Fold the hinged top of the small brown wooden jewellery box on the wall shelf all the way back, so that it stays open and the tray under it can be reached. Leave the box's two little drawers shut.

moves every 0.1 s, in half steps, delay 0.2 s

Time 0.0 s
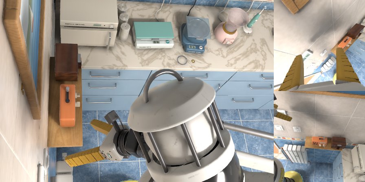C563 R503725312435574517547522585111e651661272

hold
R501498506505502506500
R500496516513508513500
R500494524522512520500
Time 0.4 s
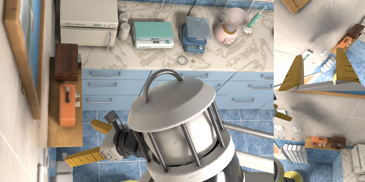C563 R503725312435574517547521585111e651661272

R501492528527512523500
R501492530529512523500
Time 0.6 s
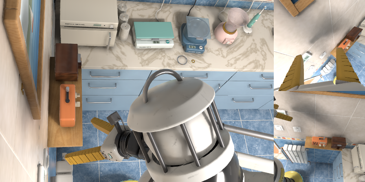C563 R502725314432569524549519585111e653663273

R499492530529514525500
R499492530529512525500
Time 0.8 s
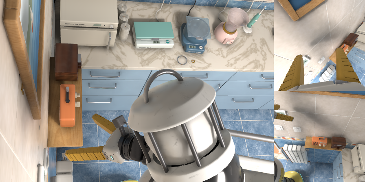C563 R503724317428561533551515585111e656665275

R499492532531512525500
R500490536531512525500
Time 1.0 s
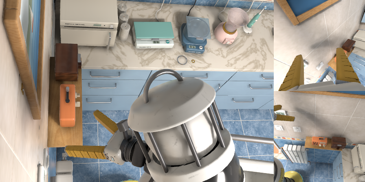C563 R502723320425551542554511583111e658666277

R498488538529512527500
R499486546529512527500
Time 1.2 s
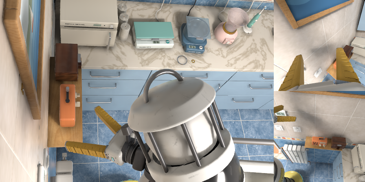C563 R503723323422539550556507582111e658666280

R502488554529512525500
R501494568526508521500
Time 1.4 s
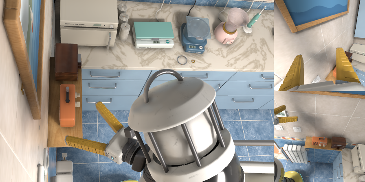C563 R502721327421526556559505581111e655663281

R499504585522502518500
R496514597517498510500
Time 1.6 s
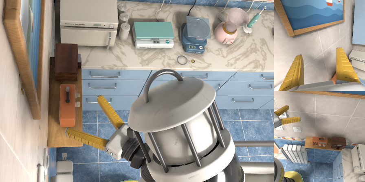C563 R503720333422513561561502579111e646658279

R495522609513492505500
R496524613508488501500
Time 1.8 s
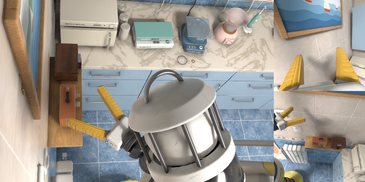C563 R502721342421503561561500579111e630650277

R500526615506484499500
R503532608504482496500
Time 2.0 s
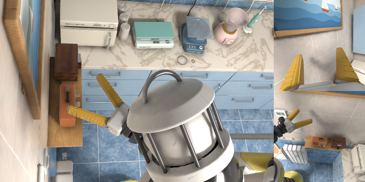C563 R502723353418500557557497582111e610645280

R507544606503478490500
R510554599501478488500
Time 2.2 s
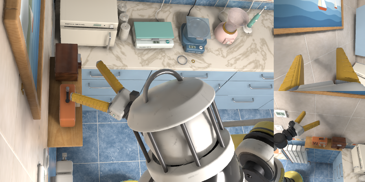C563 R502726365415499552552495585111e596645289

R514564595498478484500
R513574591496480480500
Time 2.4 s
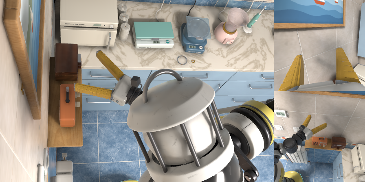C563 R503731376411501545545493589111e588646302

R513580583494482477500
R512586577492484477500
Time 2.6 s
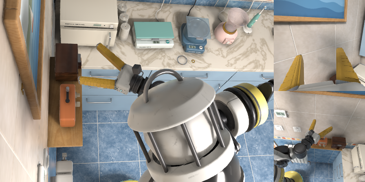C563 R504738386408506538537491592111e585650314

R514588573492486477500
R513592571492486477460
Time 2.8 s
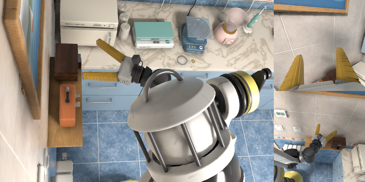C563 R506746394406514531530490595111e584654324

R513594569493486475460
R513594565494486477460
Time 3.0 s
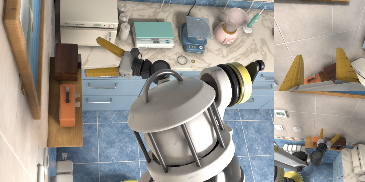C563 R507756402406522526525491597111e584658333

R515594563494486479500
R515596563494486479460
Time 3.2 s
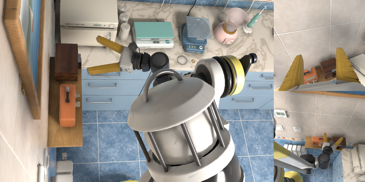C563 R509766409407530520519491598111e584664341

R515596563494486481478
R514596559494484481500
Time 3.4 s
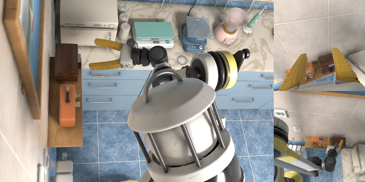C563 R510776415408537515513493599075e583670349

R516598559494484479500
R516596557494486479500
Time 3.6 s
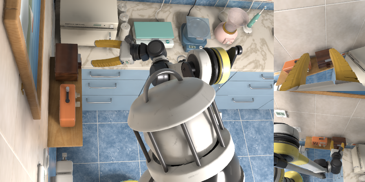C563 R512786422410543509507494600071e583677356

R511590553494486481500
R509576545494488483500
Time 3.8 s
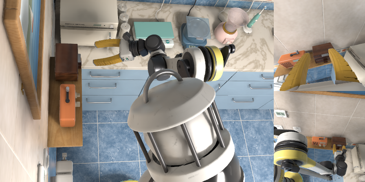C563 R513796428413549502501496600066e583685362

R505552532497492486500
R504528516499496492500
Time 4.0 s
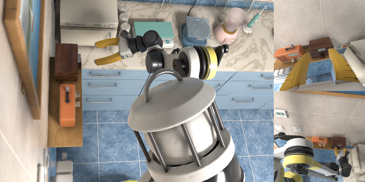C563 R514805433416554497495499600066e583694367

R502512504
hold
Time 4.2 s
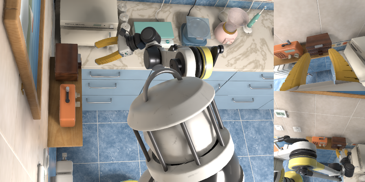C563 R515810436419558494493500600066e582699370

hold
R490506499
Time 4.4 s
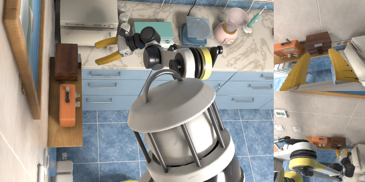C563 R515811436419558494492500600066e582701370

R479514496
R459528494500500498500
R445536492
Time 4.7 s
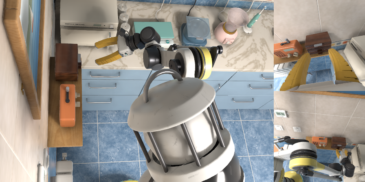C563 R515811436419558494492500600066e582701370

R439538492
R441532492
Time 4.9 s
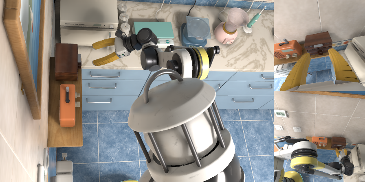C563 R511814436419559494492500600066e580703371

R455522495
R474512497
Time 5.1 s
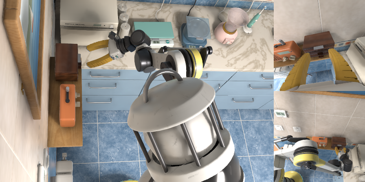C563 R505818435420559493492500600066e576706371

R486506497
R496502500
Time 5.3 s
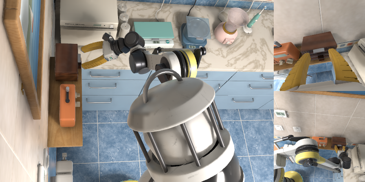C563 R499821434420559493492500600066e573709371

hold
hold
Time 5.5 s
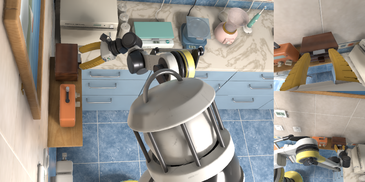C563 R498821434420559493492500600066e572710371

hold
hold
R500500500500500500471
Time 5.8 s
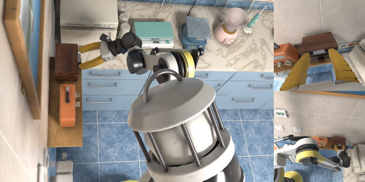C563 R498821434420559494492500600066e572710371

hold
hold
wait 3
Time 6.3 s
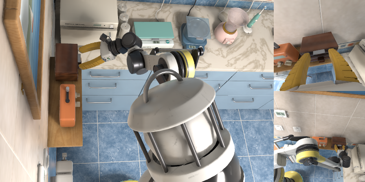C563 R498821434420559494492500600064e572710371

hold
hold
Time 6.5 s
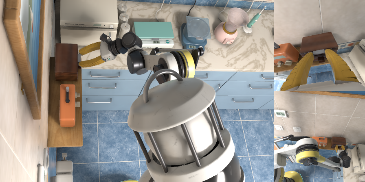C563 R498821434420559494492500600043e572710371

R502498500500500500494
R510496501
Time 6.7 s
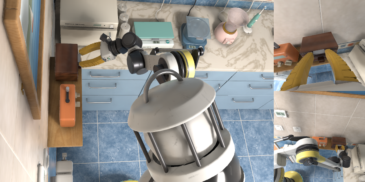C563 R498821434420559494492500600043e572710371

R512486501
R510470501
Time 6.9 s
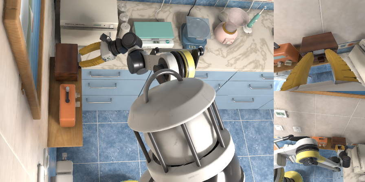C563 R498821434420559494492500600042e572710371

R500454500
R486442499
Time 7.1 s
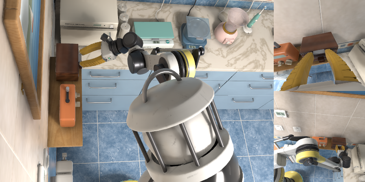C563 R499820434420559494492500600043e573709371

R476440496
R468442497
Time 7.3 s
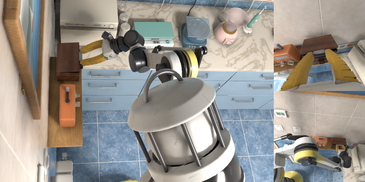C563 R499816434420559494492500600042e573705370

R470454497
R476470498
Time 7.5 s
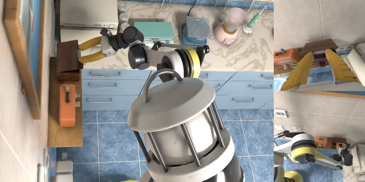C563 R497810434420560494492500600042e572700367

R488484499
R496494498
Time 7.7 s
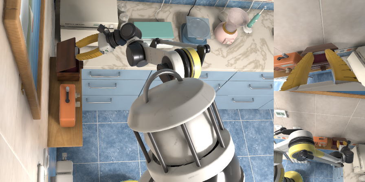C563 R493804434420560494492500600042e571697365

hold
hold
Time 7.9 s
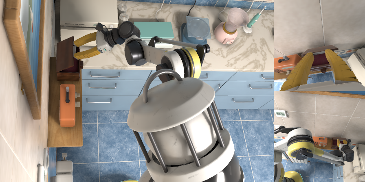C563 R492803434420559494492500600042e571696365

R500500500500500500514
hold
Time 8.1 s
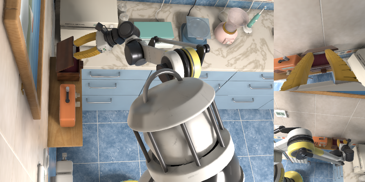C563 R492803434420559494492500600042e571696365

hold
hold
hold
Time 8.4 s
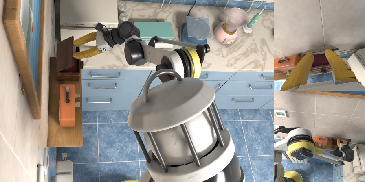C563 R492803434420559494492500600042e571696365

hold
R504506500
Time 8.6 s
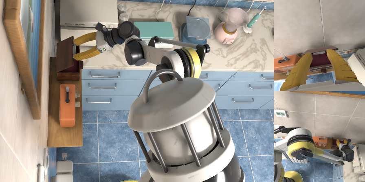C563 R492803434420559494492500600055e571696365

R510516501
R512524501
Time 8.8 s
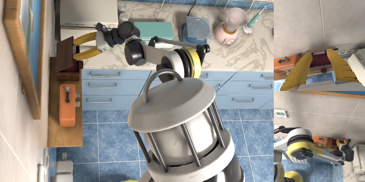C563 R492803434420559494492500600055e571696365

R510526501
R500520500
